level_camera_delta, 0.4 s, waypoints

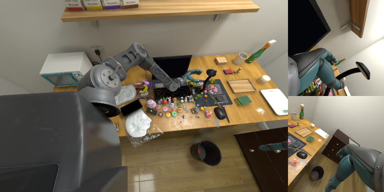R 446 370 6, 0 100 0, 100 0 7, 96, tips 15 -12 123, 21 106 124, 4 106 125, -13 107 122. L 415 608 475, 97 -10 -23, -23 1 -97, 68, tips 15 -6 124, 21 -88 125, 4 -88 125, -12 -89 122. Base. Camera 760, 0 89 46, 100 0 0

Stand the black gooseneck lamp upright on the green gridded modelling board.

R499500501500500500500 L513504502500499500499t500500500i500500500r500500500
